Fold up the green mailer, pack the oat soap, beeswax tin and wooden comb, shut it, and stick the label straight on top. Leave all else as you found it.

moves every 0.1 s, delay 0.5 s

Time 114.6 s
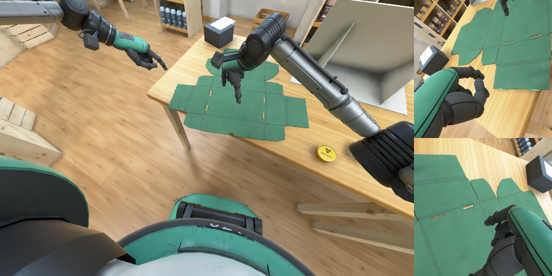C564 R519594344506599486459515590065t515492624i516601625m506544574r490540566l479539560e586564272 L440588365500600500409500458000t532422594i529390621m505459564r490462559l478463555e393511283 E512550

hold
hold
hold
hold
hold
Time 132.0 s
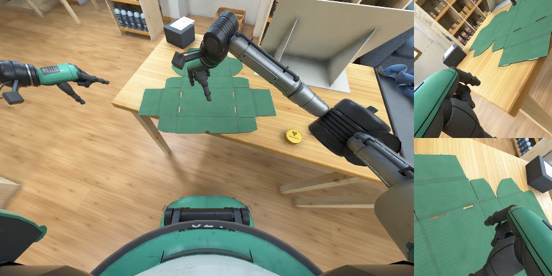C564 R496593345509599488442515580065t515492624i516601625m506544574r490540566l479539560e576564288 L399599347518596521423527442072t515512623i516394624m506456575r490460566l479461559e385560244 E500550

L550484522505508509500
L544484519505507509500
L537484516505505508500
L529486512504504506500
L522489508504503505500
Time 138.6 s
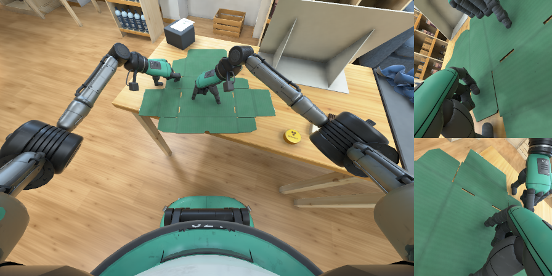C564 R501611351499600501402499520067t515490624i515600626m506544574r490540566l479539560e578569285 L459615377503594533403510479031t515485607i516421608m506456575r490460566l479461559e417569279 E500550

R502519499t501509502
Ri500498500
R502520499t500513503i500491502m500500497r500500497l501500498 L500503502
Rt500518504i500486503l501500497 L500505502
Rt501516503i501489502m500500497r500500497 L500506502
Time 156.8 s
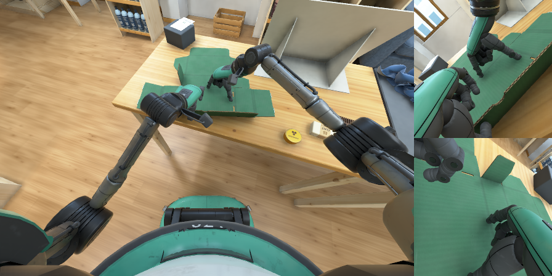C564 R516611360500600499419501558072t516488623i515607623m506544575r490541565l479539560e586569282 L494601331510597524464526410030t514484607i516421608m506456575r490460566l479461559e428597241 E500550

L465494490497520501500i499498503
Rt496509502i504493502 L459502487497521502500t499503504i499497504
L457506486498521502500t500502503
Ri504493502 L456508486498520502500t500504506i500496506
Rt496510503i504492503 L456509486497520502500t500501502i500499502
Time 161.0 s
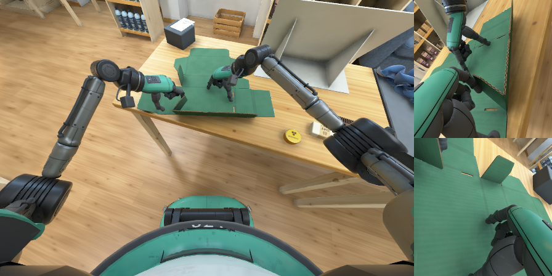C564 R516612360500600500419500559071t515488623i515605624m506544575r490541565l479539560e586569281 L473605334512599507414514452045t515495621i514412622m506456575r490460566l479461559e409585251 E500550

Rt496516503 L487485520499509500500i501501499
L483480524499511500500i500501499
L481481521500512500500
L479484516500512500500t501500500
L477486511500511500500
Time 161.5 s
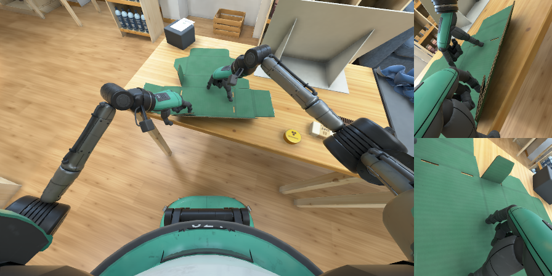C564 R515612360500600500419500559071t515488623i515605624m506544575r490541565l479539560e586569282 L477608325512599509419515443046t515495621i515411623m506456575r490460566l479461559e408587242 E500550

Rt496517504 L477485505499509500500
L478481498499508500500
L481475490499506501500t499500500
L484473486500504501500
L490482490
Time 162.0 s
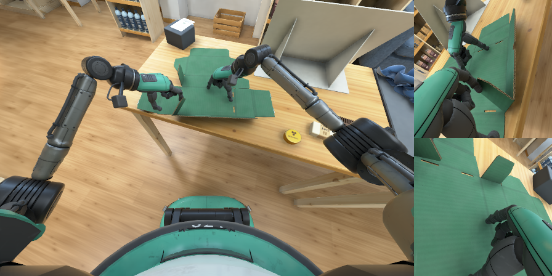C564 R515611360500600499419500559071t515488623i515605624m506544575r490541565l479539560e586569281 L467598334513599506409514461045t515494621i515412622m506456575r490460566l479461559e405581254 E500550

L496494497499501500500
hold
hold
hold
Rt496517503
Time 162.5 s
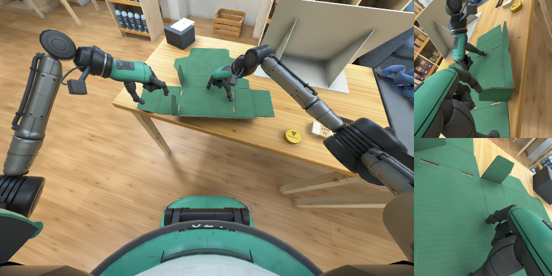C564 R516612360500600500419500559071t515488623i515605624m506544575r490541565l479539560e586569281 L458587330513599505406514469045t515494621i515412622m506456575r490460566l479461559e400576253 E500550

hold
hold
hold
R503512498t496516503i503486503
R504502499
R503491500
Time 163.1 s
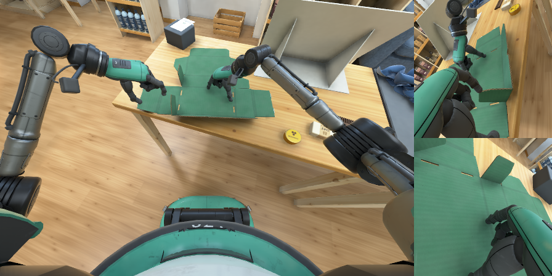C564 R516612360500600500419500559071t515488623i515605624m506544575r490541565l479539560e586569281 L458586329513599505406514470045t514494621i515412622m506456575r490460566l479461559e399576253 E500550

R502480499t498509502
R500471499t501497500i499499501
R500468499t503488498i497510498 L503499501t501501502i500498504
R500470499t503486497i497512497 L516494511499497502500t501505503i500495503
R500471500t503489497i498510497e503487507 L532487522498494505500t501502503i500498503
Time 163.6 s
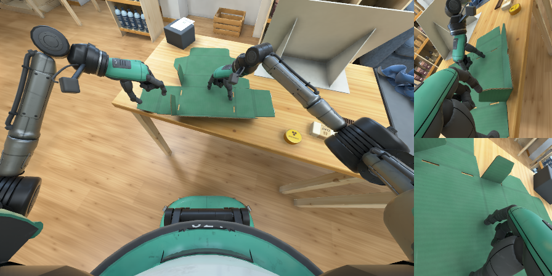C564 R516610359500600498419501558059t512498625i518599625m506544575r490541565l479539560e586569281 L458586329513599504406514470045t514494621i515412622m506456575r490460566l479461559e399575252 E500550

R500471500 L542482528497492507500t501506502i500495501
R503473498t501501500i500499500 L543483528497492507500t501501500i500499500
R512483484500499501500t500502501i500498501 L543488527498493506500t500506500i500494500
R524497468501498502500t500505501i500495501 L543496524498495505500t499507500i500493500
R532505458501497503500i500497501 L544508521
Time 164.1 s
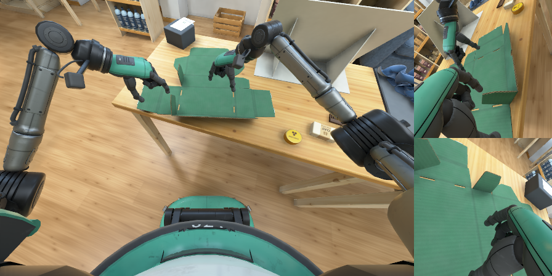C564 R517595359500600498418501557069t514490624i515603624m506544575r490541565l479539560e588564283 L464584333510599503406510466051t515498624i515408625m506456575r490460566l479461559e403574259 E500550

R533506456501497503500t500505501i500494501 L542519518
R532505457501497503500t500505501i500495501 L530533512501499500500t500501500
R532505457501497503500t500512502i500487502m500500498r500500499l500500498 L517542507
R532505457501497503500t500504500i500497500m500499500r500500501l500501500 L507550503
R532506456501497502500t500508501i500492501m500500499r500500499l500500499 L503552501
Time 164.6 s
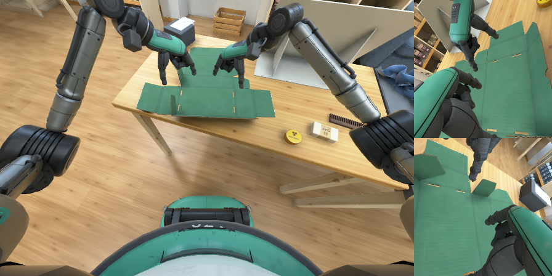C564 R523588351499600500417499556066t515492624i515601625m506544575r490541566l479539560e595562280 L482579345500600499410500457063t515506625i515400625m506456575r490460566l479461559e415570276 E500550

R533506457501497502500t500495499i500504499m500500501r500500501l500500501e538463450 L500547500
R533505457501497503500t500500499i500499499 L499538499
R532505457501496503500i500501499 L500529499
R529505459501496503500i500498499 L500522500
R520503473t500503499i500497497 L500513500
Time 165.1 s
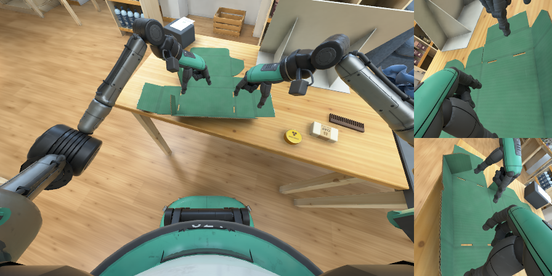C564 R539590330494600503415493552051t515502625i515591626m506543574r490541565l479539559e615561258 L493598350499600499410499457064t515508624i515401626m506456575r490460566l479461559e425573278 E500550

R509502490t500505497 L498512499t500496501i500501500m500500499
Rt500511500i500490500m500500498r500500498l500500499 Lt501491502i501505501m500500497r500499498l500500499
Rt499500500i500500499m500499500r500499500l501500500 Lt501487503i501508502r500500497l500500497
Rt500499499i500501500m500499500 Lt501487503m500500497l501500497
Rt500503500i500497499m500500499r499500500l501500500 Lt500488503m500500497r500500497
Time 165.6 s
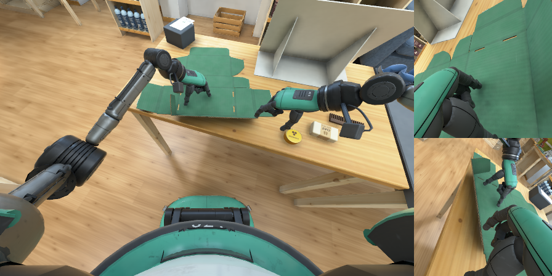C564 R555592309489599506412488547049t515502624i515589625m506544574r490541566l478539559e631524234 L494612350500600501410500457066t514509624i515401626m506456575r490460566l479461559e425579274 E500550

Rt501512500i501489499m500500497r500500497l500500497 Lm500500497r500500497l501499498
R500500503t500498499i500502499m500501501r500501500l500500501 L498512500t500487503i500509502m500500497l500500498
Rm500500502r500500501l500500501 Lm500500497r500500497l500500498
Rt499492498 Lm500500497l500500498
Lt501487503m500500497r500499497l500499498
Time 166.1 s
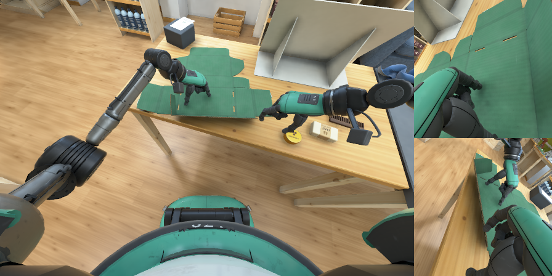C564 R555592308489599505412488547043t515506623i515586623m506543574r490540566l479539559e631523234 L494611350500600501410501457064t514509624i515402626m506456571r490460563l479461557e425578274 E500550

Lm500500497l500499498
Rt501499500
Rt499500500 L498513500m500499498r500499499l500499498
Rt499500500 L498515500
L498517500
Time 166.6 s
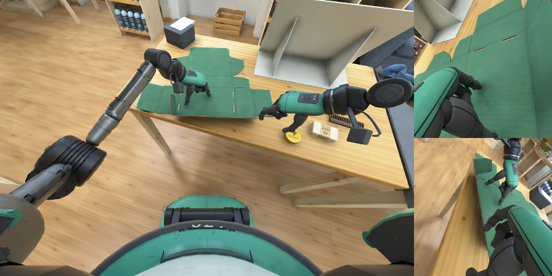C564 R555592309489599505412488547044t515506622i515587622m506543574r490540566l479539560e631524234 L494611350500600501410501457064t514508624i515403626m506456567r490460559l479460554e425579274 E500550

L498518500m500500499r499499499
Rt501500500 L497519500
L497520500
hold
Rt499500500
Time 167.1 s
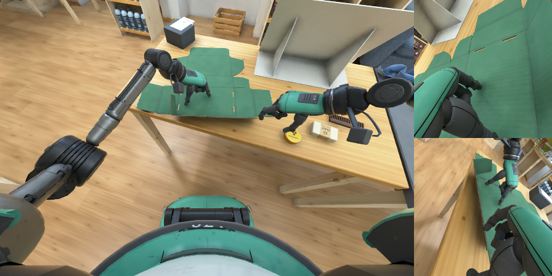C564 R555592309489599505412488547045t514506622i515588622m506543574r490540566l479539560e631524234 L494611350500600501410501457064t515508624i515403626m506455563r490459557l478458551e425579274 E500550

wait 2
R500517505500496500500
R501532508501491501500t501500500
R501536515500490501500
R502526522500492500500e492547512
R501512532t499500500
R501502540
R500501543500501500500
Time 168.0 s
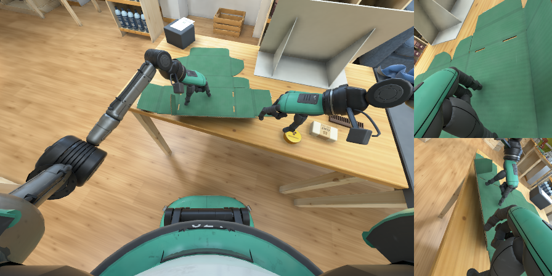C564 R555594309489599505412488545044t514506622i515588622m506543574r490540566l479539560e631526235 L494611351501600502410501457064t514509624i515403626m506455563r490458556l478458551e426579274 E500550

R496502544500502500500i499501500
R487503540 L497521499
R477502535500503499500i499501500
R469500525500503499500
R464498515500505500500i499502500
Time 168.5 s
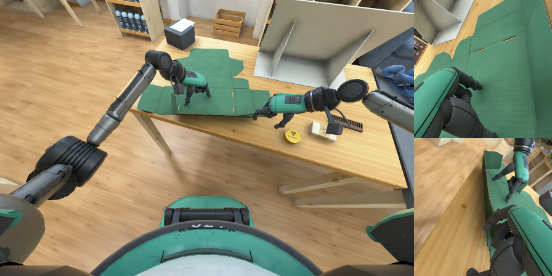C563 R556604321487599504407486535044t514506622i516587622m506543574r490540566l479539560e627550243 L494612351501600502410501457065t514509624i514403626m506455563r490458556l478458551e426579275 E500550

R463497500500508500500
R464498487500512500500
R466501477501514500500
R469506473501514500500
R474512471500514501500
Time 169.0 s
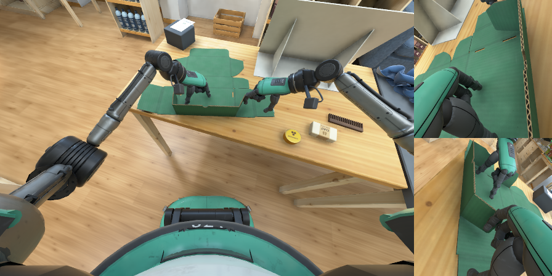C563 R547605338487599505408486538044t514506622i515587622m506543574r490540566l479539560e616563257 L494612351501600502410501457065t514509624i514403626m506455563r490458556l478458551e425579274 E500550

R479515473499513501500i501501500
R488512482499508500500
R496505495
R507495509499495500500i502499500
R515486519499490500500
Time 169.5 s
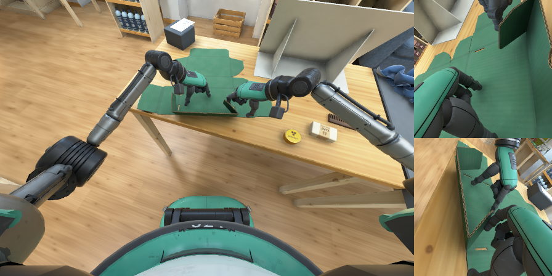C563 R530604330489599508417486555045t513506622i514588622m506543574r490540566l479539560e615565256 L494612351501600502410501457065t514509624i514403626m506455563r490458556l478458551e426579274 E500550

R520481523500488500500
R521482520500488500500i500499500
R523484515499489500500
R524486510499489500500
R523484502499491500500
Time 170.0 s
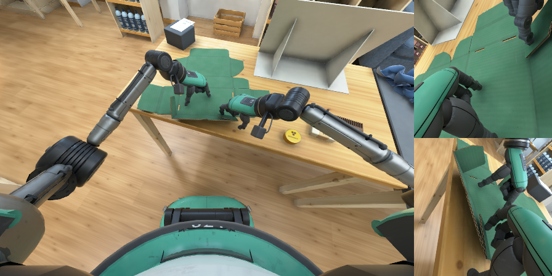C563 R526607323489599509423486563045t513506622i515590622m506543574r490540566l479539560e615567252 L494612351501600502410501457065t514509624i514403626m506455563r490458556l478458551e426579274 E500550

R522480496500492500500t502500500i500499500
R519476491500494500500t501500499i500499499
R517477493499495500500t501501498i499497496
R517488514499494500500t500505492i499495493
R519502537499493499500t500505491i500496492
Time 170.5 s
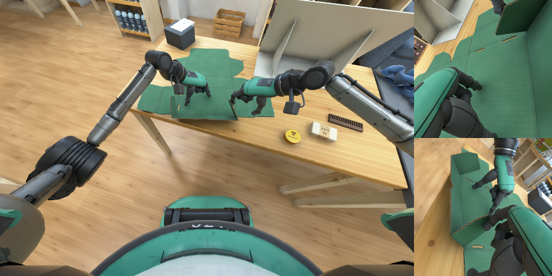C563 R536598330488599506412486546045t514506622i515588622m506543574r490540566l479539560e618560255 L494612351501600502410501457065t514509624i514403626m506455563r490458556l478458551e426579274 E500550

R522514547498492499500t500504492i500496493
R525521543499492499500t501504493i501496493
R531528532499494498500t501506499i501494499m500500499r500500499l500500499
R536535522499495497500t500502497i500499497m500501500r500500501l501500500
R534539515500496497500t500504500i501496499m500500499r500500499l500500499e495504505
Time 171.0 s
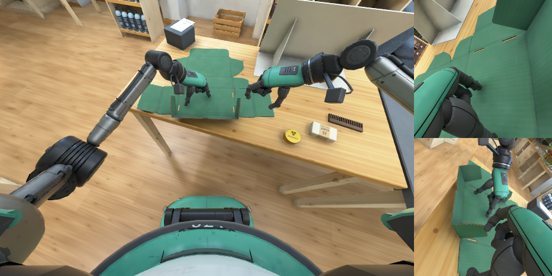C563 R546587329487599506408486536041t515508619i515585618m506543574r490540566l479539560e622554253 L494612351500600502410501457065t514509624i514403626m506455563r490458556l478458551e426579275 E500550

R527539511500497498500t500509498i501491496m500500497r500500497l500500498e495505504
R514536508t500500499i500499499m500499500r500501500l500500501e494507503
R504533505499499499500t500497498i499504499m500500501r500500501l500500501e494509502
R498527503t500494499e495508501
R497520502
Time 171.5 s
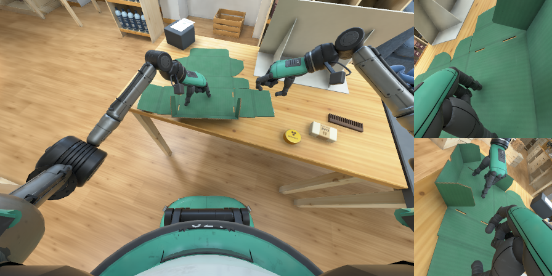C563 R560597346488599502404488524030t516516610i516577611m506544574r490540565l479539559e613560264 L494612351501600502410501457065t514509624i514403626m506455563r490458556l478458551e426579274 E500550

Ri500501500
hold
R500507502
hold
hold
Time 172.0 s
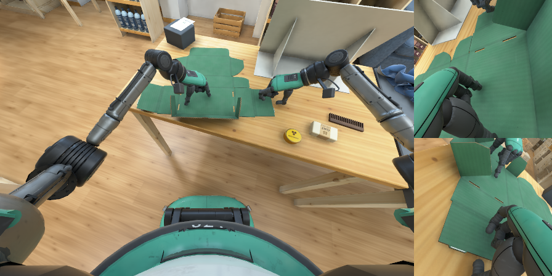C564 R567614348490599502403490521030t515516607i516578608m506544574r490540566l479539560e610563265 L494611350501600502410501457065t514509624i514403626m506455563r490458556l478458551e425579274 E500550

R496507502
R491506504
R487505504
R487504505t501499501
R492503504
hold
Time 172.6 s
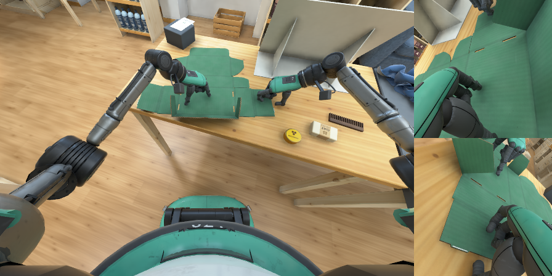C564 R567614349491600502403490521030t516516607i516579608m506544574r490540566l478539560e610564265 L494611351500600502410501457065t514509624i514403626m506455563r490458556l478458551e426579275 E500550

R496504502
R495505502t500502500
R494505502
R493505502
Rt500503499
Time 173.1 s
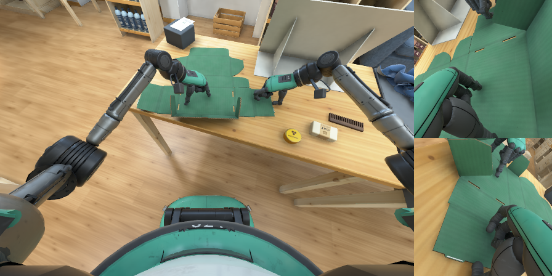C564 R563614349491600502403490521033t516513608i516579608m506544574r490540566l478539560e609564267 L494611351501600502410501457065t514509624i514403626m506455563r490458556l478458551e425579274 E500550

Rt500504499
R493504503499500500500t500505499
R492500503499500498500
R492497503499500496500t500506499
R492494503498500495500t500507498
R491491503498500494500t500508497
R490490503498500494500t500508496
R489490503498500493500t500509496
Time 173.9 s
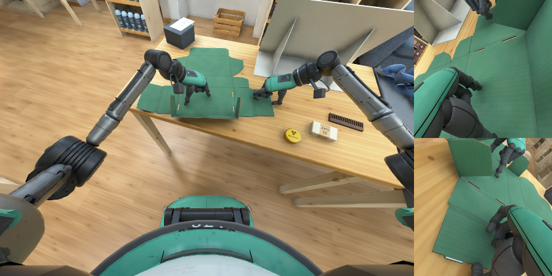C564 R563614349491600502403491521034t516512608i516579608m506544574r490540566l478539560e608564267 L494611351501600502410501457065t514509624i514404626m506455563r490458556l478458551e425579274 E500550

R488489503498500492500
R486489503497500491500t499509495
R486490503497500491500
R485491503497500491500t499508495
R484493503497500490500t499507496
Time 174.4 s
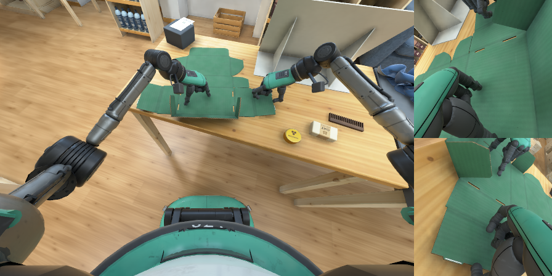C564 R562610349503600500402502521034t516512609i516579608m506544574r490540566l478539560e608561269 L494611351501600502410501457065t514509624i514404626m506455563r490458556l478458551e425579274 E500550

R486496503498500491500
hold
Rt498502499
R497505503t498501499
Rt498500500
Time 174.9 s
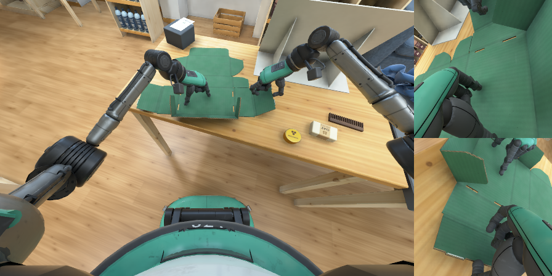C564 R560604349517598497404517521029t516517607i516579608m506544574r490540566l478539560e606558274 L494611351501600502410501457065t514509624i514404626m506455563r490458556l478458551e425579274 E500550

Rt498500500
R498505503499500502500t498499500
R507506503500500508500
R516508503501500515500t499500500
R519509502503500520500t499499500
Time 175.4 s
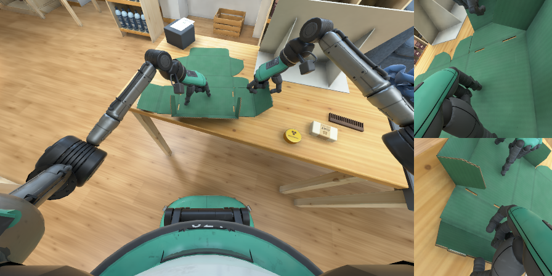C564 R558601349525597496406525521027t516519606i516579608m506544574r490540566l478539560e604557276 L494611351500600502410501457065t514509624i514403626m506455563r490458556l478458551e425579274 E500550

R516508503504501520500t501498501
R511504508507501516500t501498501
R506499517510502510500
R494496529512503504500
R482497538512503500500
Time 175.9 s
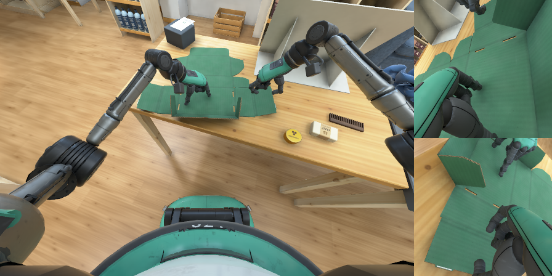C564 R560603349515599496403516521029t515517606i516579608m506544574r490540566l478539560e607558273 L494611351501600502410501457065t514509624i514403626m506455563r490458556l478458551e426579274 E500550

R471501544512502497500
R466505545512502496500
R465509542511502496500
R469513536510502497500
R480521524
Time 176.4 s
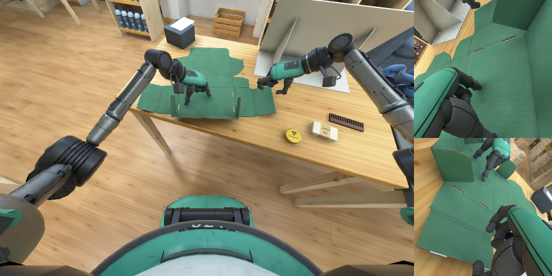C564 R562603357492599513403489523031t516515607i516579608m506544574r490540566l479539560e607562270 L494611351501600502410501457065t514509624i514403626m506455563r490458556l478458551e425579274 E500550

R490528511e488505504
R496528504
R497521502
R498513502
hold
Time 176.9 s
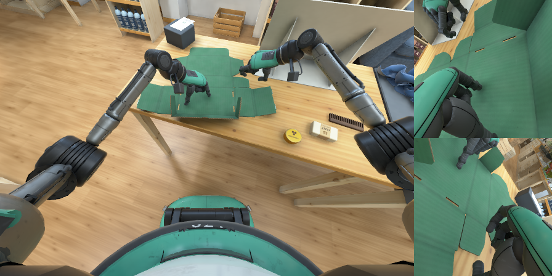C564 R549605375497596529404490524031t516515607i516579608m506544574r490540566l479539560e596564279 L494611351501600502410501457065t514509624i514403626m506455563r490458556l478458551e425579274 E500550

hold
R499505502
R495505502
R491505503500500500500t501499501
R489504503
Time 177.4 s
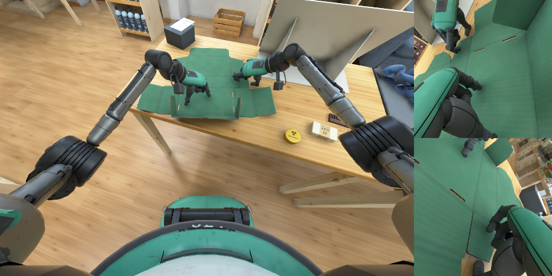C564 R546614378498595531404490525031t515515607i516579608m506544574r490540566l479539560e591566281 L494612351501600502410501457065t514509624i514403626m506455563r490458556l478458551e426579274 E500550

R492504502
R496505502
R497505502t503501500
R496505502
hold
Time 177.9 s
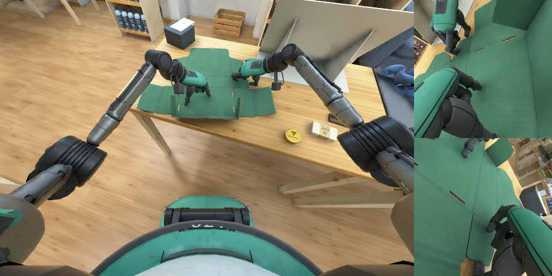C564 R544614378498595532404490525031t515515607i516579608m506544574r490540566l479539560e591566281 L494612351501600502410501457065t514509624i514403626m506455563r490458556l478458551e425579274 E500550

R495505502t503502500
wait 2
Rt503503499
R494502502499501499500
R494499502498501497500
R494496502498502495500t504504499
R493493502498502494500
R492492502497502494500
R492491502497502494500t503505498
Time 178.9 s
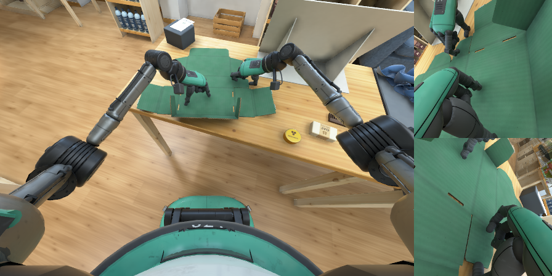C564 R543614378499595532404490525032t515514608i516579608m506544574r490540566l479539560e590566281 L494612351501600502410501457065t514509624i514404626m506455563r490458556l478458551e425579274 E500550

R491491503497503493500t503505497
R490490503497503492500
R489491503497504491500t503505497
R488492502496504491500t503505497
R488493502496504490500
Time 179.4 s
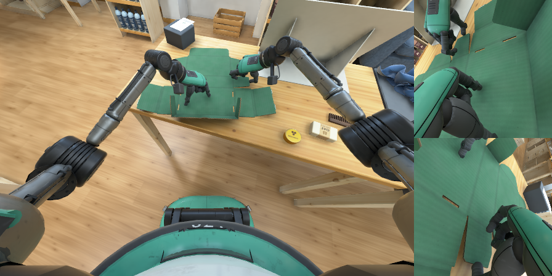C564 R543611379509595529404501528033t515513609i516579608m506544574r490540566l479539560e590564283 L494612351501600502410501457065t514509624i514404626m506455563r490458556l478458551e425579274 E500550

R488494503496503490500
R491498502
R495500503499502497500t501500499
Rt501499500
Rt500498500
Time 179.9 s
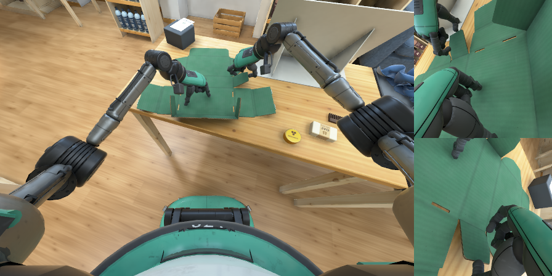C564 R541605379524594524407516533030t516516607i516579608m506544574r490540566l479539560e587559287 L494612351501600502410501457065t514509624i514404626m506455563r490458556l478458551e425579274 E500550

Rt500498501
Rt500498501
Rt500498500
Rt500499500
Rt499499500
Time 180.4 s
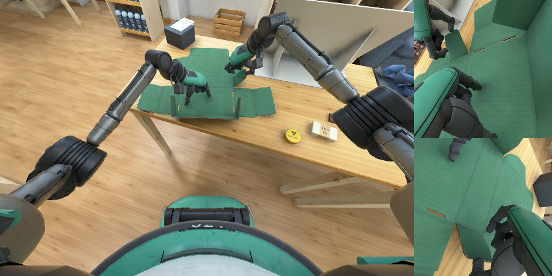C564 R539603379532592521409524535028t518518606i516579608m506544574r490540566l479539560e583556290 L494612351501600502410501457065t514509624i514404626m506455563r490458556l478458551e425579274 E500550

R504503501501499504500
R511504500503496511500
R518505500504495516500
R519505500505494517500
R517507500505494516500
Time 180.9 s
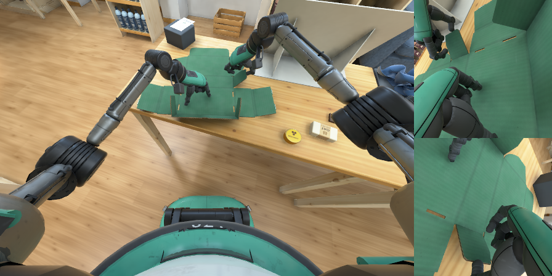C564 R539603379532592521409524535031t517515607i516579608m506544574r490540566l479539560e583557290 L494612351501600502410501457065t514509624i514404626m506455563r490458556l478458551e425579274 E500550

R514511500504495514500
R509518501503497510500
R503525502
R498527502
R497523503
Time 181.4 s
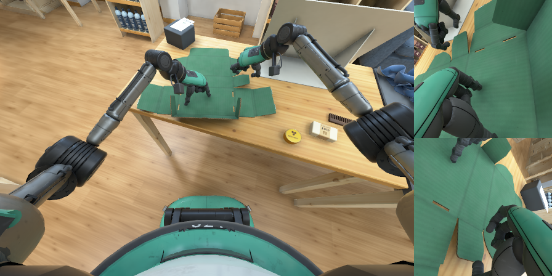C564 R544604378510595529404502529031t516515607i516579608m506544574r490540566l479539560e591561284 L494612351501600502410501457065t514509624i514404626m506455563r490458556l478458551e425579274 E500550

R498515502
R499509502
hold
Ri500500501
hold
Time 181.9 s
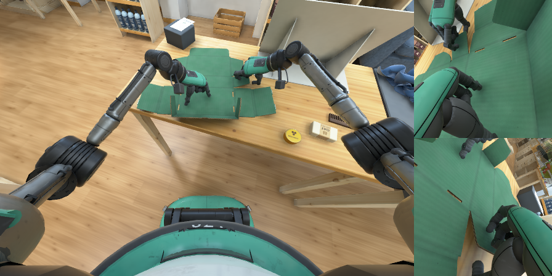C564 R546613378498594533404490525031t516515607i516579608m506544574r490540566l479539560e593566280 L494612351501600502410501457065t514509624i514403626m506455563r490458556l478458551e425579274 E500550

R499506502t501500501
R494506502
R490506503i500501500
R489506503
R492506502
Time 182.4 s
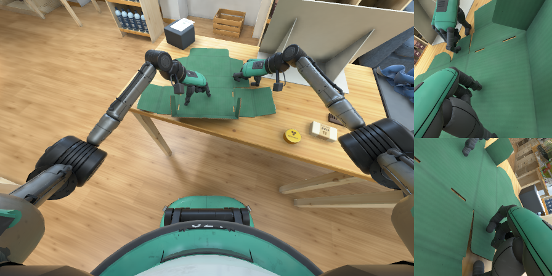C564 R546614378498594533404490525031t515515607i516578608m506544574r490540566l479539560e592567280 L494612351501600502410501457065t514509624i514403626m506455563r490458556l478458551e426579274 E500550

hold
Rt502500501
hold
Rt503501501
hold
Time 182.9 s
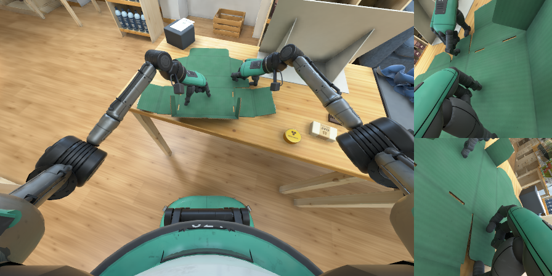C564 R543614378499594533404490525031t515515607i516579608m506544574r490540566l479539560e591567281 L494612351501600502410501457065t514509624i514404626m506455563r490458556l478458551e425579274 E500550

hold
R495507502
R494506502t504502500
R494504502498500499500
R494501502498501497500t504503500
R493498503498502495500
R492494503498502494500
R492492502498502494500t503504499
R491492502497502494500t502505499
R491493502497503493500t502505498
